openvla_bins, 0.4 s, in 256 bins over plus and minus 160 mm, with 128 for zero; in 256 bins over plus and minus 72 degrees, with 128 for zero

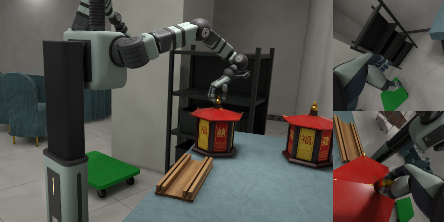R 231 -46 1347, -4 98 21, -98 0 -18, 20, tips 13 21 104, 18 54 105, 4 54 105, -10 49 102. L -209 -340 1709, -4 98 22, -68 14 -72, 51, tips 13 -7 104, 18 -71 105, 3 -71 105, -11 -71 102. Base. Camera 487, 4 -97 -22

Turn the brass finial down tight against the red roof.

129 128 128 128 127 127 66 127 112 133 129 138 131 128 134 130 128 128 128 128 128 128 128 128 128 164 128 128 128 128 128 128 128 128 128 128 128 128 128 128 128
